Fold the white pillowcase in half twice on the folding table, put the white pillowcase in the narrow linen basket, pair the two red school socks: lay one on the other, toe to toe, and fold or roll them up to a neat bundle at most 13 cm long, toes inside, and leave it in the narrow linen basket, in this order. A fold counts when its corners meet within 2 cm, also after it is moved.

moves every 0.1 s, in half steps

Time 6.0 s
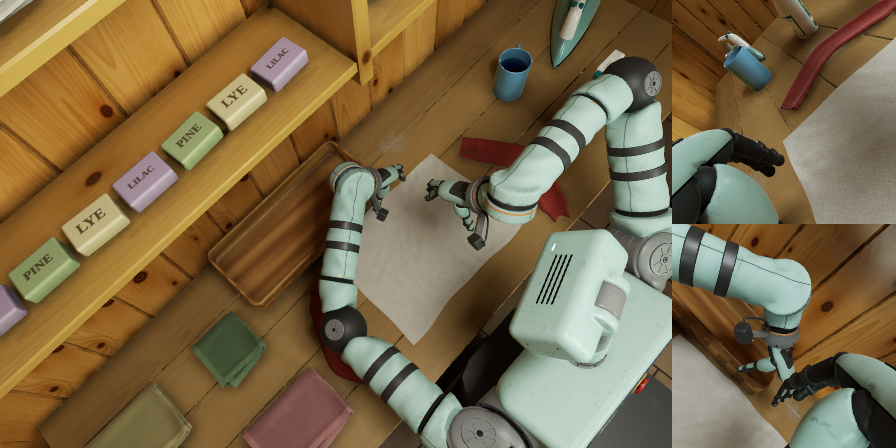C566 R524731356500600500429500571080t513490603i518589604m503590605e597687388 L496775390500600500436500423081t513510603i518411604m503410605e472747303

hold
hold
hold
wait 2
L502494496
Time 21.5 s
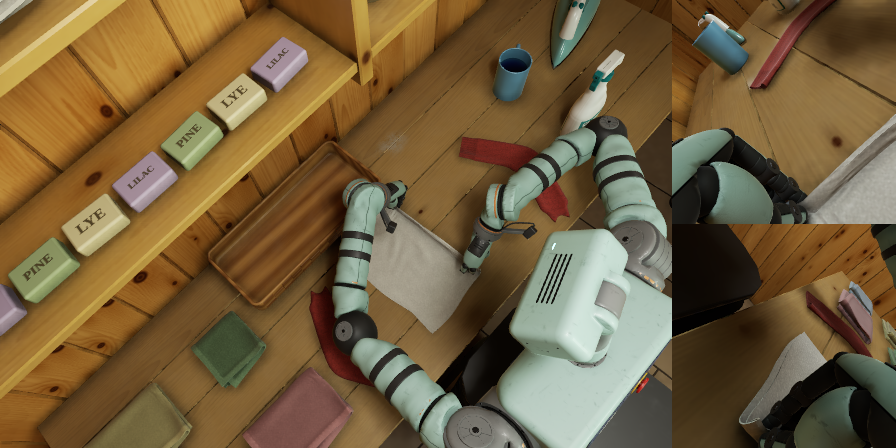C566 R542798349499600500436499423000t512531604i517541605m503540606e616759408 L500798392500600500436500423000t512466604i519458605m503460605e476762304

hold
R503500497
Rt505532483 Lm501512493
Rt503523489i499488493m501494495 Lt504477489i498514493m501505496
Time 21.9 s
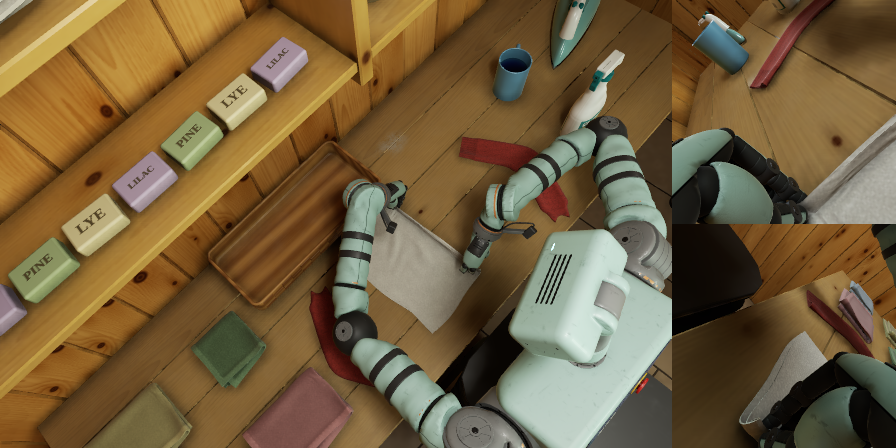C566 R542798349500600500436500423000t512531604i517541605m503540606e616759408 L500798392500600500436500423000t512466604i518458605m504460605e476762304

Rt501505498i500504499m500509500 Lt502496497i499495500m500492499
Rt501492500i500515500m500517499 Lt501511500i499490499m500482501
Rt501488501i500516501m500515500 Lt501514501i500485500m500485500
Rt501487502i500514501m500512500 Lt501516501i500485499m500488500
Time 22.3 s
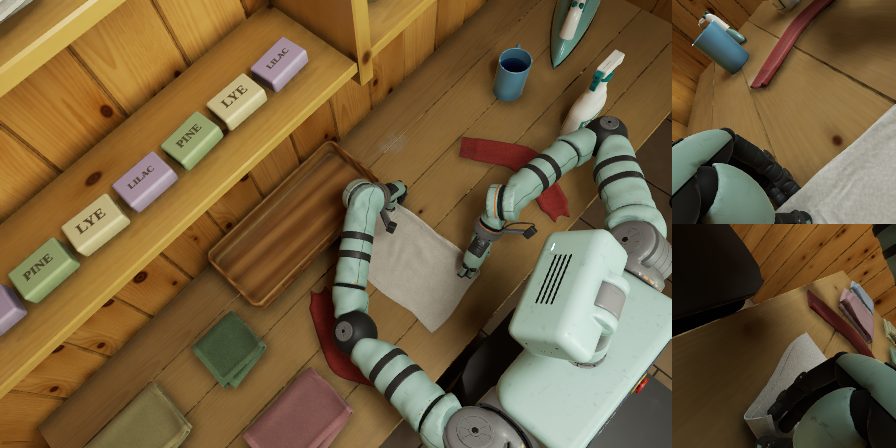C566 R542798349500600500436500423018t513524604i517555605m504555605e616759408 L500798392500600500436500423017t513475604i517447605m504444605e476762304

Rt500493501i500505501m500505500 Lt500507501i500492501m500496500
Rt500498500m500501500 Li500498500m500499500
R500494497t500499500i501500500m500501500 L500492497t500502500i500499500m500498500
R500476497t500494500i500506500m500506500 L500476497t500506500i500494500m500494500
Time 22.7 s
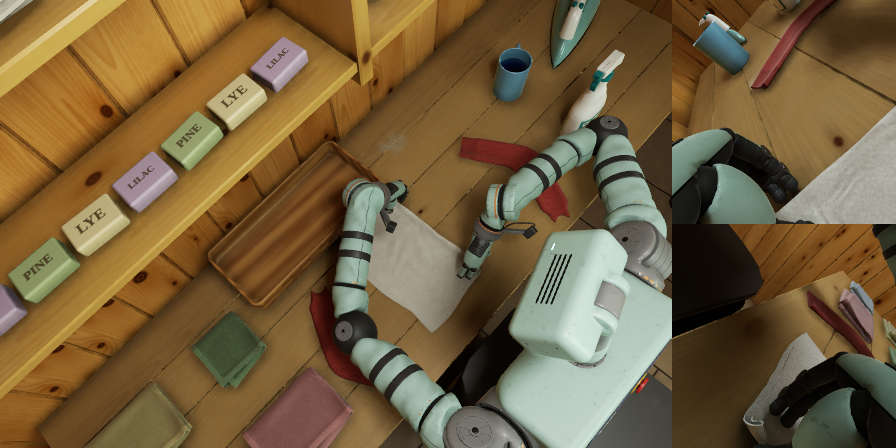C566 R543797349500600500436500423026t513520605i518558606m504558605e616759408 L500797392500600500436500423027t513480604i517441605m504441605e476761304

R499458498500502500500m500507500 L501456494500498500500
R493452504500512500500t500495500m500505500 L499450480500488500500e476472483
R488454510500524500500 L497454464500476500500
R482470512500532500500 L493470457500472500500
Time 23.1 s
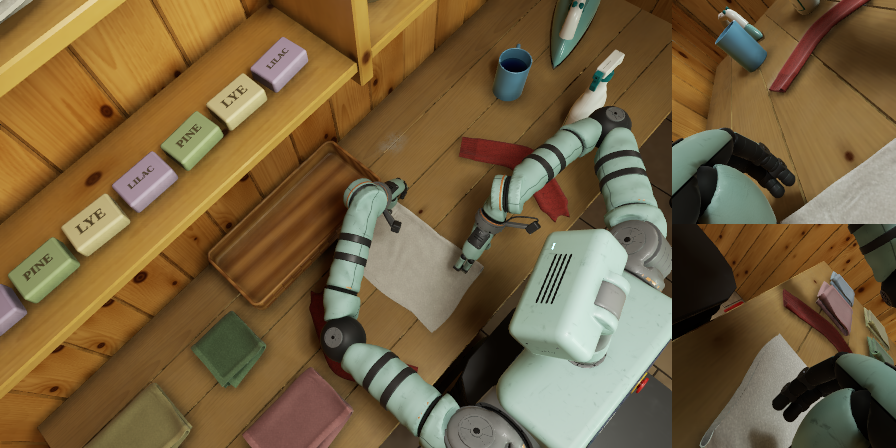C566 R540788351500600500427500432037t513515605i517564606m504564605e615752409 L499788388499600500446500416037t513486604i517436605m504436605e471756300

R480486514500534500500 L493486454500470500500
R481496515500534500500 L496494457500470497500
R483498514500534500500 L496498457500470497500
R483498514501534502500 L496498457500468500500
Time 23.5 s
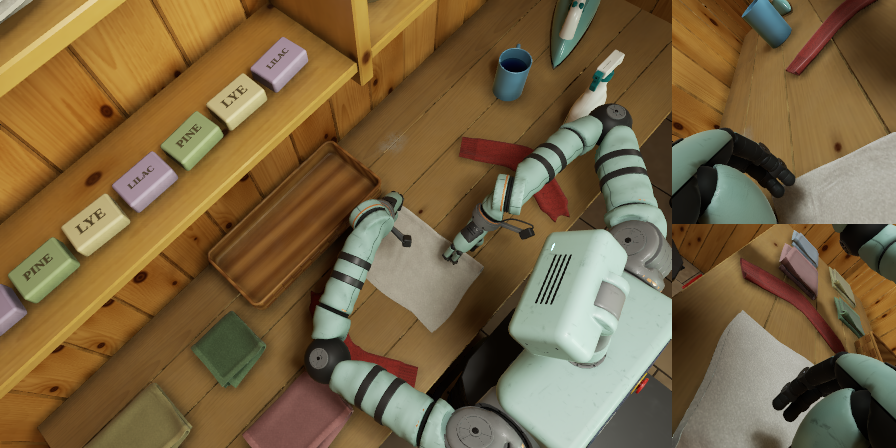C566 R536787355500600499411500454037t513515605i517564606m504564605e615750410 L498787378500600501468501405038t513486605i517435605m504436605e463755290

R483498514501534502500 L494498458500470500500
R484498513500534500500 L496500460499470498500
R483498514500534500500 L496500460499468498500
R483498514500534500500 L496498460500470500500
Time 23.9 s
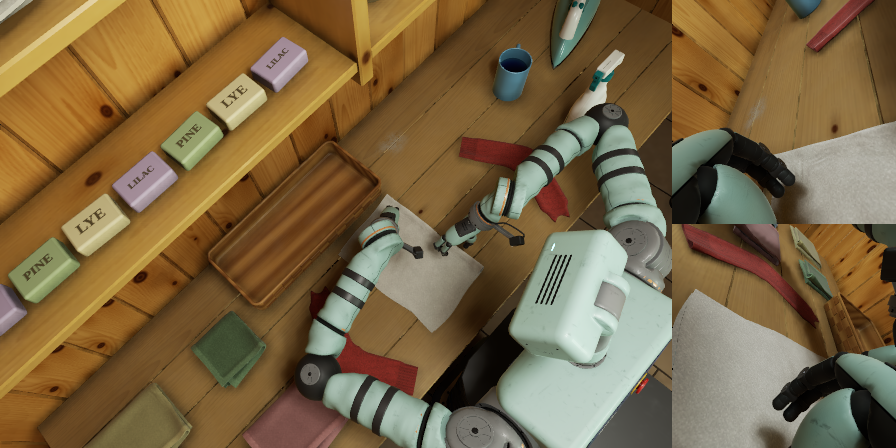C566 R532788358500600499402500479037t513515605i517564606m504564605e613750410 L497788370500600501491501400038t513486605i517435605m504436605e459753283

R483500514502534499500 L496498460498470501500
R482500512503534500500 L496498460500470500500
R484498513501534502500 L496498460500470500500
R484498513500532500500 L496498460499468498500
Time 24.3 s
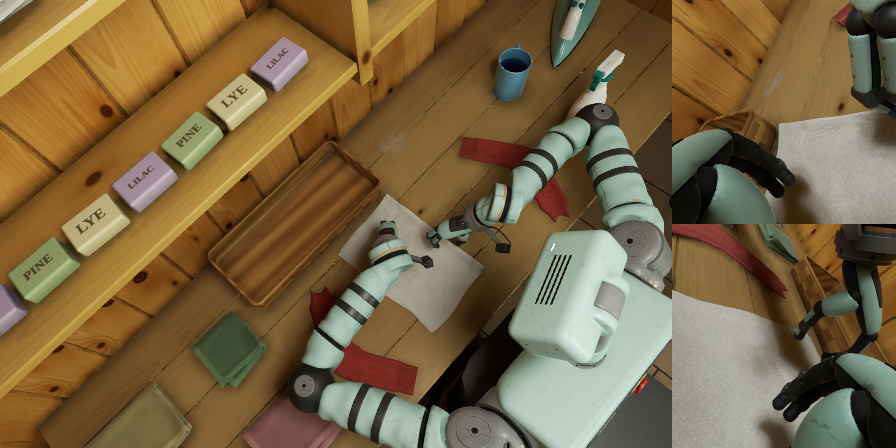C566 R528788362500600500400500505037t513515605i517564606m504564605e608749410 L495788361500600501515501401038t513486605i517435605m504436605e456751277

R483498514500532500500 L496498460499468498500
R483498514500534500500 L496498460498470501500
R483498514501534502500 L497498458498470501500
R483498514501534502500 L496498457500468500500
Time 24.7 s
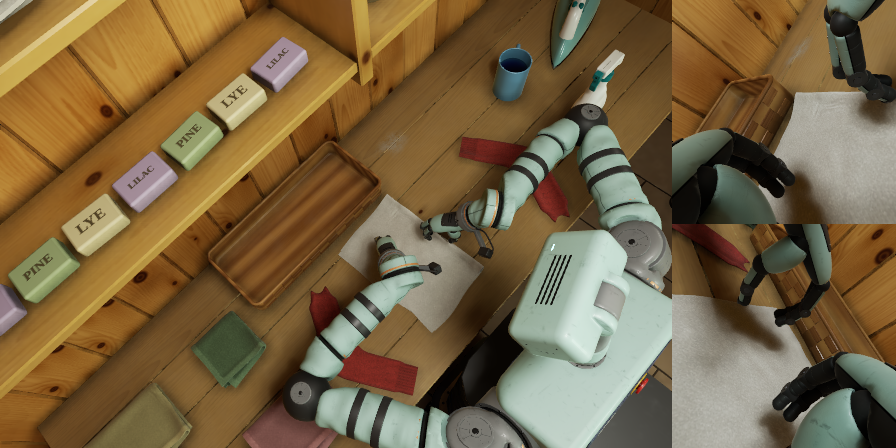C566 R524788366499600500405499530037t513515605i517564606m504564605e602748410 L494788352499600500538501407038t513486605i517435605m504436605e455748273

R483498514500534500500 L496500457500468500500
R483500514502534499500 L494500458500470500500
R483504514502532499500 L496504460499470498500
R486510511500524500500 L498512468499478498500
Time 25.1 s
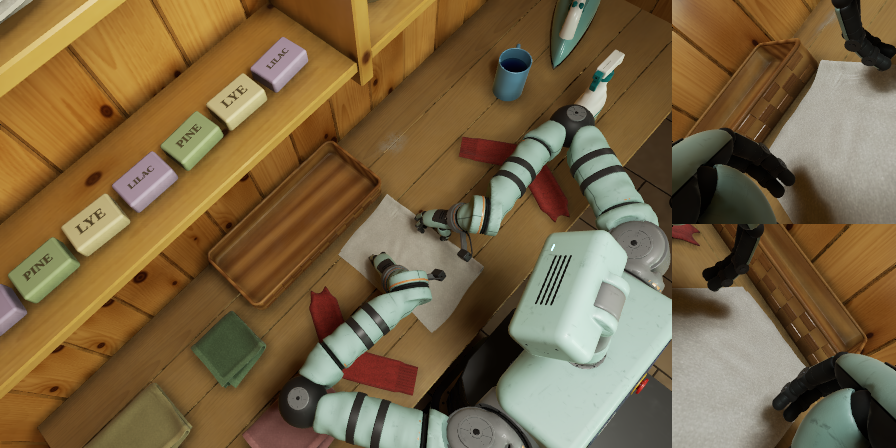C566 R520790369500600500415500553037t513515605i517564606m504564605e595747409 L493790343500600501558501419038t513486605i517435605m504436605e454744270

R492516506500516500500 L501516479498486501500
R498512501 L501510489
R503502500501502502500
hold
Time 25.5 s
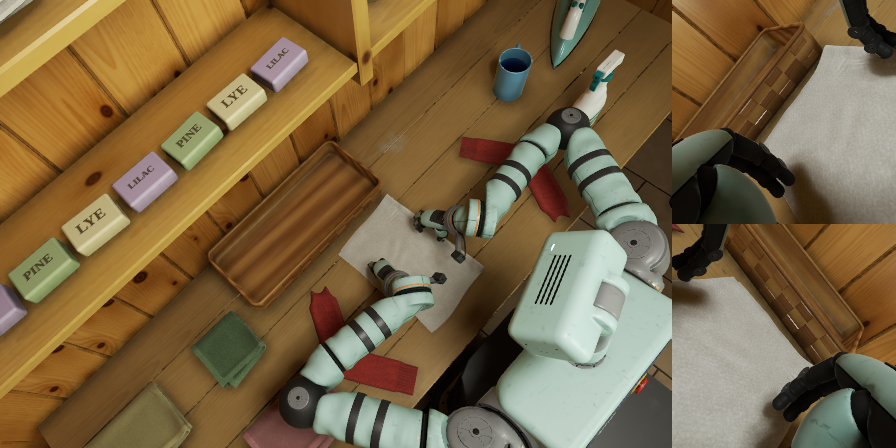C566 R519792370500600500418500557037t513515605i517564606m504564605e593748408 L492792341499600500561501421038t513486605i517435605m504436605e454745270

hold
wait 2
L503498500
hold
L503498500
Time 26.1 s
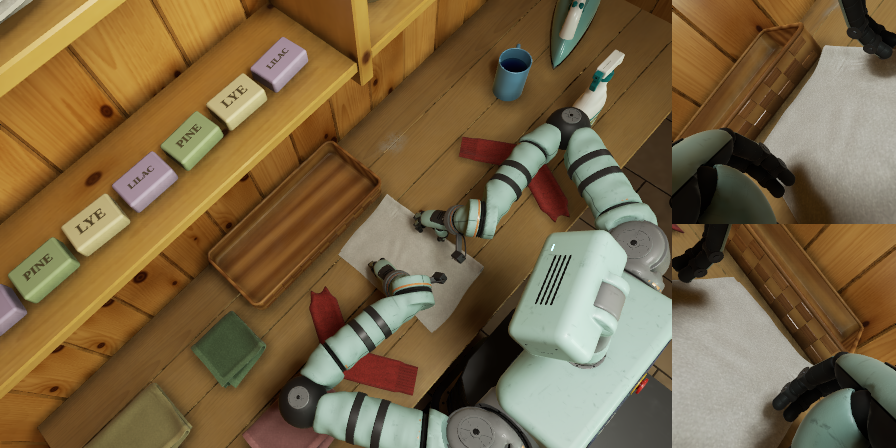C566 R519792370500600500418500557037t513515605i517564606m504564605e593748408 L493792341499600500561500421038t513486605i517435605m504436605e454745270

hold
hold
R500510500 L503510500
R501524502 L504522502
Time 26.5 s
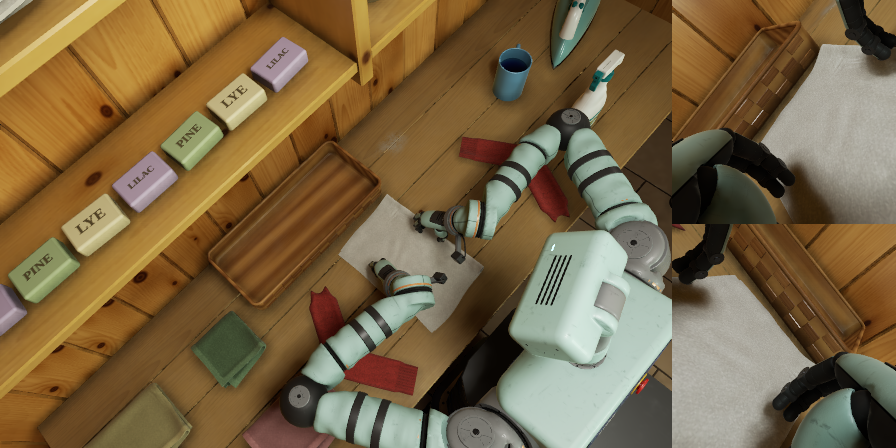C566 R519794370500600500418500557037t513515605i517564606m504564605e593749408 L493794342499600500561501421038t513486605i517435605m504436605e454746271

R504530502 L504530502500498500500
R504532502 L504532502
R503526500 L503526500
R503514497 L502514499
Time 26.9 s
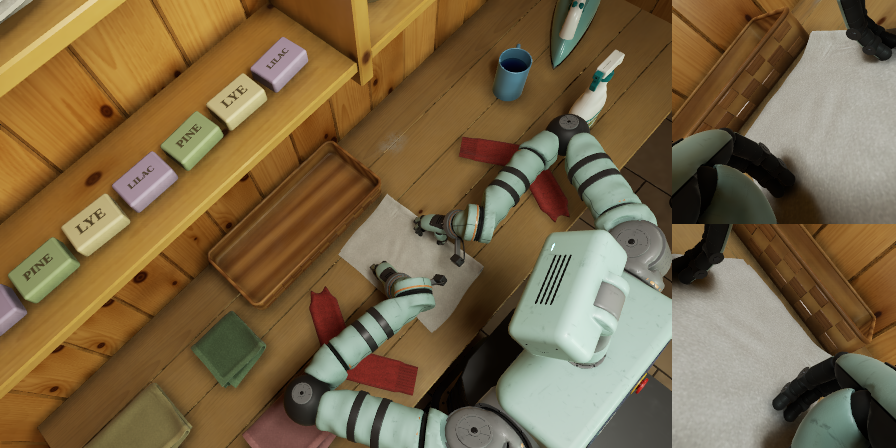C566 R520800371499600500418499557037t513514605i517564606m504564605e595754408 L493800343499600500562501421038t513486604i517436605m504436605e455751272

R503504497
L500504497
hold
Rt500503500i500497500m500497500 Lt500497500i500503500m500503500
Rt500505500i500494500m500495500 Lt500495500i500505500m500505500
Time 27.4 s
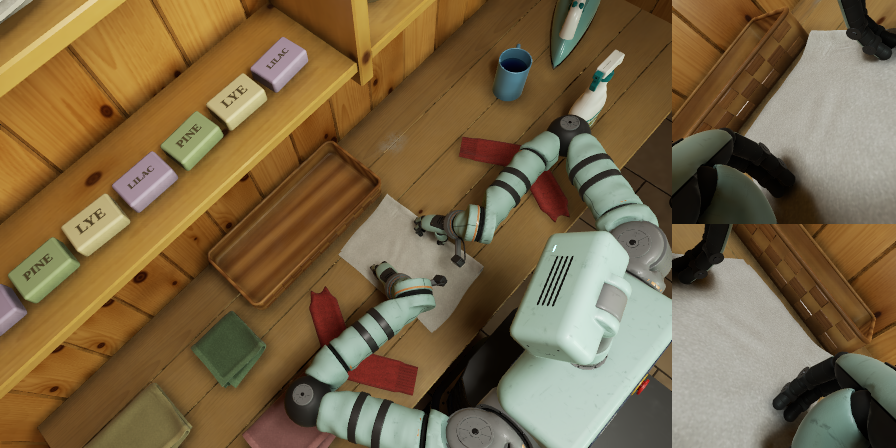C566 R520800371499600500418499557036t513515604i517564606m504564605e595754408 L493800342499600500562501421036t513485604i517436605m504437605e455751271

hold
Rt500505500i500494500m500495500 Li500505500m500505500
Rt500505500i500494500m500495500 Lt500495500i500505500m500505500
Ri500493500m500495500 Li500505500m500505500
